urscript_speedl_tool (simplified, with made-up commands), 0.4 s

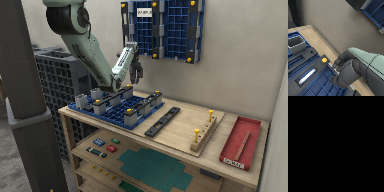R -84 480 1366, -10 97 -24, 33 26 91, 25, tips 19 34 148, 30 78 150, 8 78 150, -13 49 80. Base. Camera 1447, -1 40 92, 100 3 0

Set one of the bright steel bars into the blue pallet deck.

speedl(in_tool([-0.125, 0.129, 0.118, 0.08, 0.10, 0.41]), a=5)
rq_move(200)
set_thumb([0.000, 0.000, 0.000])
set_index([0.000, 0.000, 0.000])
set_middle([0.000, 0.000, 0.000])
set_ring([0.000, 0.000, 0.000])
set_base([0.000, 0.000, 0.000])
